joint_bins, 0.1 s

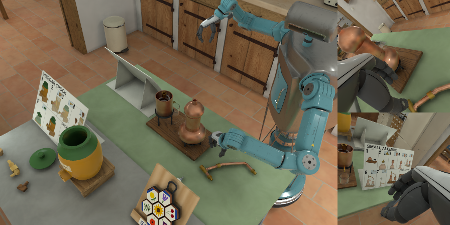R joints 75 53 -32 114 70 -95 49, 522 -252 350, 0 26 -96, 100 1 1, 28, tips 15 25 124, 22 69 125, 4 68 125. L joints 32 59 -9 99 90 -83 -48, 471 362 156, 2 1 -100, -44 90 0, 45, tips 15 -17 124, 21 -77 125, 4 -77 125. Torso joints 254. Base. Camera 639 1168 1184, 5 -71 -71, -100 -7 0

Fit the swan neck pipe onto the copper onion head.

128 128 128 128 128 128 128 75 128 128 128 128 128 128 128 128 128 123 124 125 122 126 132 121 120 128 128 128 128 128 128 128 128 128 128 128 128 128
